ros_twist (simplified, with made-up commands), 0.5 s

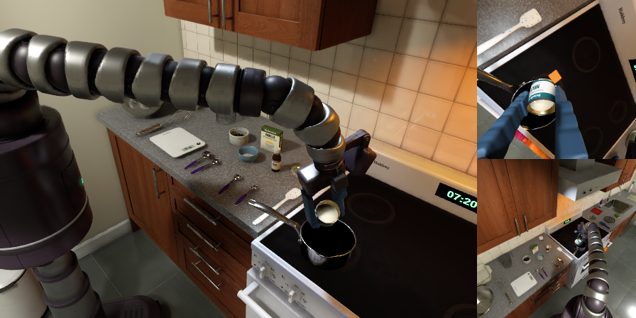R 812 -227 112, 34 12 -93, 93 11 35, 59. Camera 430 -801 688, 17 82 -55, 98 -21 0

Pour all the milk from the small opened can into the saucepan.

twist: {linear: {x: 0.003, y: -0.010, z: 0.006}, angular: {x: 0.32, y: -0.15, z: -0.17}}
gripper: {position: 0.050}
